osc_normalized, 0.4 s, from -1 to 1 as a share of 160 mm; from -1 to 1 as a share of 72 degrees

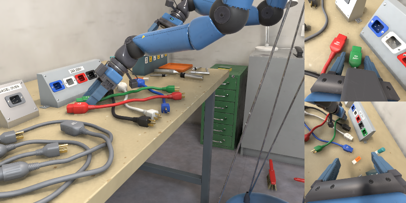R 546 -48 165, 34 64 -69, 92 -7 39, 94. L 562 334 20, 43 57 -70, 80 -60 0, 58. Camera -82 947 291, 52 -79 -31, -84 -55 -1

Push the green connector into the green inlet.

[0.000, 0.000, 0.000, 0.000, 0.000, 0.000, -1.00, -0.001, 0.003, -0.004, 0.000, 0.000, 0.007, 0.62]
